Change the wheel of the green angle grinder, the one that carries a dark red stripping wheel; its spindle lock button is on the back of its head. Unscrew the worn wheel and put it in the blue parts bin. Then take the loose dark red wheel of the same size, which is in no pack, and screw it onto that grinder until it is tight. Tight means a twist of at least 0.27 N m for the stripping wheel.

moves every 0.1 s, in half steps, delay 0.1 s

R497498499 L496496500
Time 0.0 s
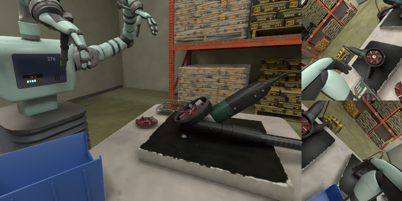C516 R454502345500600500583500444081t513490603i518589604m503590605e377452310 L494473451500600500417500556081t513510603i518411604m503410605e461473522

L503498501498498501500
L523506506492492502500
L558520514482480504500
L595542520472468507500e523562502
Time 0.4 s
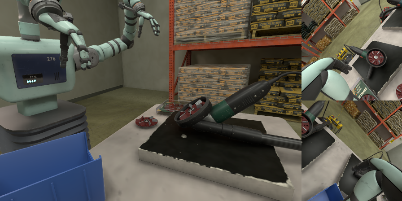C516 R454503345500600500583500444081t513490603i518589604m503590605e377452310 L499474451499600495415501552081t513510603i518411604m503410605e461474522

L626572520466460508500e537592493
Re502502499 L645608509467456510500e542608481
L648640488471458510500e543616465
L633662457481466507500e548616443
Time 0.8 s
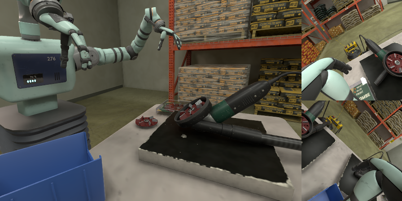C516 R454503345500600500583500444081t513490603i518589604m503590605e377452310 L523490454496596474404503528081t513510603i518411604m503410605e468492521

R495496498 L606668426490474503500
L574656401496484497500
L545630393501494493500e531574418
L522598404505500491500e523552429
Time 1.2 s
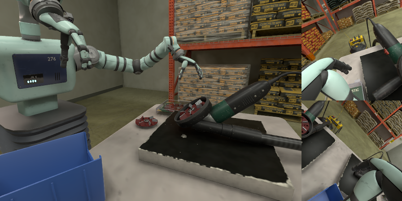C516 R454502345500600500583500444081t513490603i518589604m503590605e376452310 L549529437498593464400501508081t513510603i518411604m503410605e477514507

L507560432e515534448
L498526463502500495500e508518471
L496504488
hold
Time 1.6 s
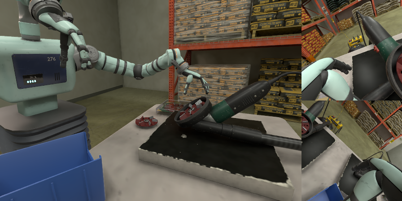C516 R454502345500600500583500444081t513490603i518589604m503590605e377452310 L551541424501594467400504509081t513510603i518411604m503410605e480522496

hold
L497496499
hold
L496494497
L495492498
hold
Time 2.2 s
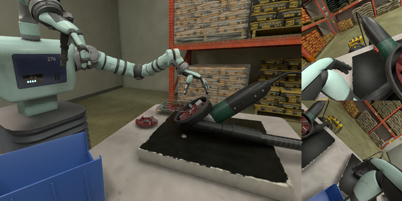C516 R454502345500600500583500444081t513490603i518589604m503590605e377452310 L551540424501594466400505509081t513510603i518411604m503410605e480522496

hold
hold
L497514495t500496501i500504501m500504500
L498532487t500490501i500510501m500510500
L499548480t500489501i500512501m500512500
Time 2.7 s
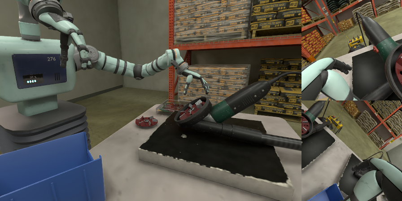C516 R454502345500600500583500444081t513490603i518589604m503590605e377452310 L551542424501594467400505509081t513510604i518412605m503411605e480523496

R497498499 L497560477t500487500i500512500m500512500
L497562477t500489500i500511500m500512500
L498556479t500495500i500502500m500502500
L497546481t501480498i500513499m500508499
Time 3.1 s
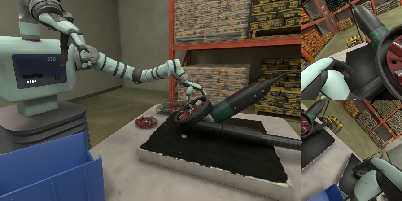C516 R454503345500600500583500444081t513490603i518589604m503590605e377452310 L551554419501594467400504509056t513495605i518427606m504426605e479529492

L497534486t500497500i500502500m500503500
L496524491t501484498i500511499m500507499
L497514495t499506500i500497500m500500501
L498506496m500499500
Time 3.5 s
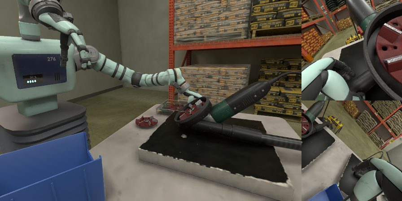C516 R454502345500600500583500444081t513490603i518589604m503590605e377452310 L551563416501594467400505509039t513485604i518434605m504431605e478533489

Lt499509500
Lt500504500
Li500499500
hold
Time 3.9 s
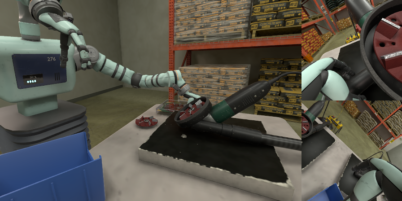C516 R454503345500600500583500444081t513490603i518589604m503590605e377452310 L551565415501594467400505509046t513490604i518432605m504431605e478534488

hold
L496494502
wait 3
Lt500494500i500506500m500505500
Lt500488500i500511500m500511500
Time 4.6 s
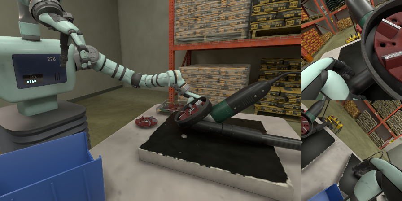C516 R454502345500600500583500444081t513490603i518589604m503590605e377452310 L551564416501594467400505509046t513490604i518432605m504431605e478534489

Lt500488500i500512500m500512500
Lt500489500i500512500m500512500
Lt500501500i500504500m500503500
Lt502484496i499510497m500503498
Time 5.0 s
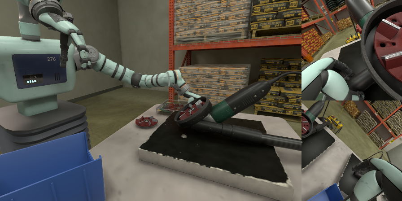C516 R454502345500600500583500444081t513490603i518589604m503590605e377452310 L551564416501594467400505509028t512482605i518442606m504442606e478534489

Lt504468488i499520492m500508496
Lt505458479i499527487m500512494
hold
Lt506458478i499529487m501515495
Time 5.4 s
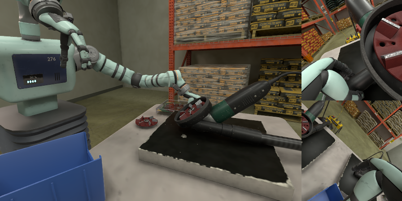C516 R454503345500600500583500444081t513490603i518589604m503590605e377452310 L551565416501594467400505509025t512480604i518443605m503443604e478534489

hold
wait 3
L489492492500494500500
L481494480500486500500
L471494468500478500500
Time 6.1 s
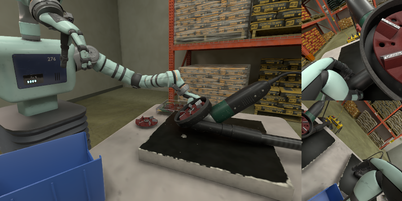C516 R454502345500600500583500444081t513490603i518589604m503590605e377452310 L550565415503594467400505505024t511480604i518443605m504442605e477534488

L461494457500474500500
L457494450500470500500
R496498497 L456494446500468500500
L455494444498468501500
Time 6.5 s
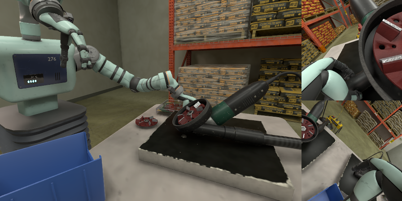C516 R454502345500600500583500444081t513490603i518589604m503590605e376452310 L543565407510594468401505484024t509479604i517443605m504442606e476539482

R497498499 L452494443498468501500t510459478i499529486m500516492
L452494443500466500500
L451494442500468500500
L448494441500470500500e477514413
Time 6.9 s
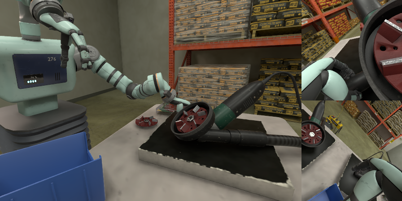C516 R454503345500600500583500444081t513490603i518589604m503590605e377452310 L535565396518594471409505460024t509479604i518443605m504441605e473546466

L447494442500472500500t511460479m500518493
L447494442500472500500
R493496499 L446494440501474502500t511462480i498532485m500520492
L447492437501476502500t508462480i498531486m500519493
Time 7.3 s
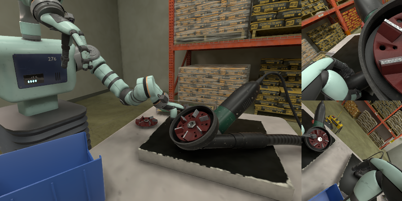C516 R455503345499600500583500444081t513490603i518589604m503590605e377452310 L526565385524594476419505441024t510476603i519441606m504438606e467549449

L449494436500476500500
L453494441498478501500e472478425
L457494445498482501500e479474435
L462494454498486501500e480476445
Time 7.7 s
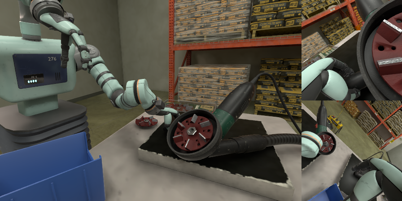C516 R454503345500600500583500444081t513490603i518589604m503590605e376452310 L520565374527594480429505430024t509474603i519438606m505436606e460547432

L466492463499490503500e482478455
L470492470499492503500e488482466
L474494479498494501500e490486476
L478492486
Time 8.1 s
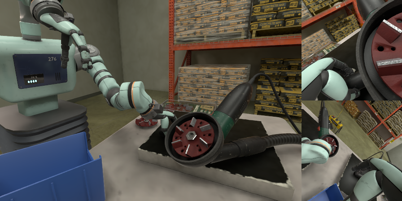C516 R454503345499600500583500444081t513490603i518589604m503590605e376452310 L516565367529594483436506423024t508473603i519438606m506435607e457543423

hold
hold
hold
hold
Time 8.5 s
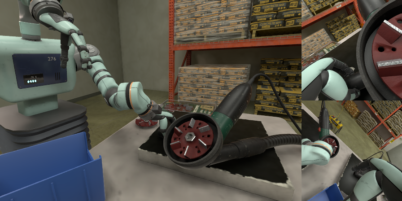C516 R454503345500600500583500444081t513490603i518589604m503590605e376452310 L515565366529594483436505423024t508473603i519438606m506435607e457542422

hold
hold
hold
hold
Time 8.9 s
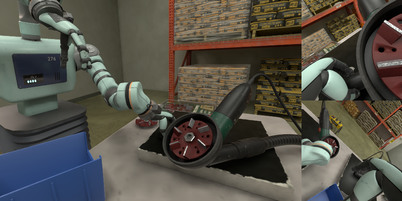C516 R454503345500600500583500444081t513490603i518589604m503590605e376452310 L515565366529594483436505423024t508474603i519438606m506436607e456542422

hold
hold
hold
hold
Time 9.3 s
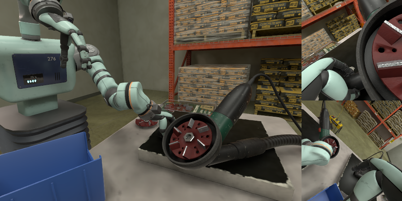C516 R454503345500600500583500444081t513490603i518589604m503590605e376452310 L515565366529594483436505423024t508474603i519439606m506436607e456542422

hold
hold
hold
hold
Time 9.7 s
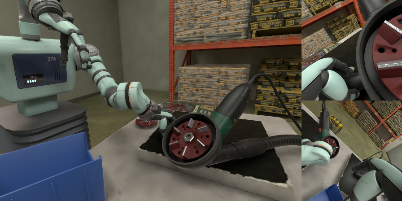C516 R454503345500600500583500444081t513490603i518589604m503590605e376452310 L515565366529594483436505423024t507474603i519439606m506436607e456542422

L489494496
L488494493
L486494489
L484494486
L483494484
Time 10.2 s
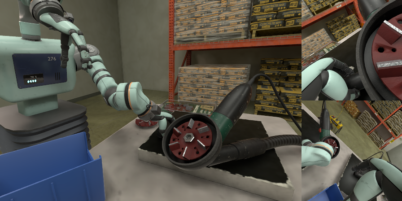C516 R454503345500600500583500444081t513490603i518589604m503590605e376452310 L515565365529594483436505423024t507474603i519439606m506436607e456542421

L480494483
L481494485
L482494486
L483494488
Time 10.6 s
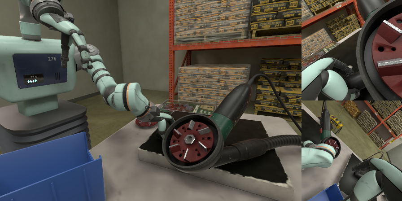C516 R454503345500600500583500444081t513490603i518589604m503590605e376452310 L514565363529594483437506423024t508474603i518438606m506436607e456540419

L484494490
hold
hold
L485494496
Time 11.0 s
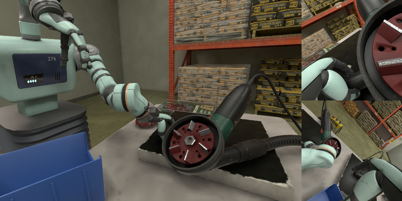C516 R454503345500600500583500444081t513490603i518589604m503590605e376452310 L514565362529594483437506423024t508474603i518438606m506436607e455540419

hold
hold
L488494499
hold
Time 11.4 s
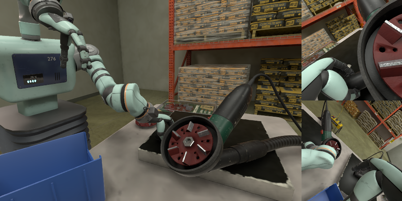C516 R454503345500600500583500444081t513490603i518589604m503590605e376452310 L513565361529594483436505423024t508474603i518439606m506436606e455540418

hold
L490494498
L489494496
L489494496
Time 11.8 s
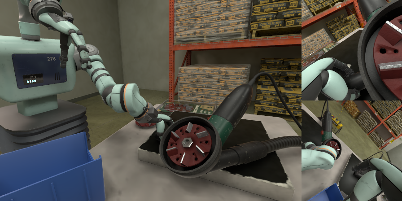C516 R454503345500600500583500444081t513490603i518589604m503590605e376452310 L513565361529594483436506423024t507474603i518439606m505436606e455540418

hold
hold
hold
hold
L489494496
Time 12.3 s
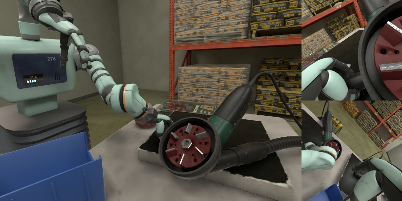C516 R454503345500600500583500444081t513490603i518589604m503590605e376452310 L512565361529594483436506423024t507474603i518439606m505436606e455539418

L488494495
L488494495
hold
hold
hold
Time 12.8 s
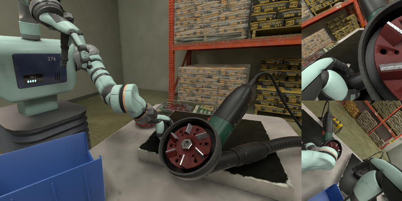C516 R454503345500600500583500444081t513490603i518589604m503590605e376452310 L512565360529594483436506423024t507474603i518439606m505436606e455539417

L488494495
L488494493
hold
L487494495
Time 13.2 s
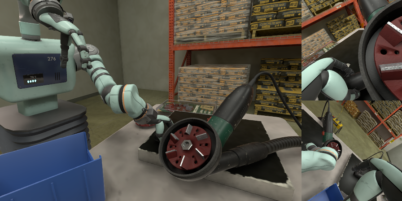C516 R454503345500600500583500444081t513490603i518589604m503590605e376452310 L512565360529594483437506423024t507474603i518439606m505436606e455538417

hold
hold
L488494493
L487494491
hold
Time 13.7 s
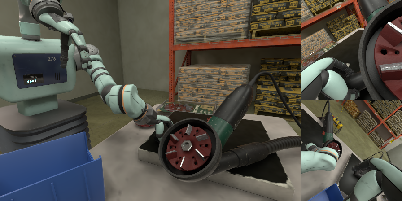C516 R454503345500600500583500444081t513490603i518589604m503590605e376452310 L512565359529594483437506423024t507474603i518439606m505436606e455538416

hold
L487494495t511464479
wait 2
L488494493
L487494491e506488495
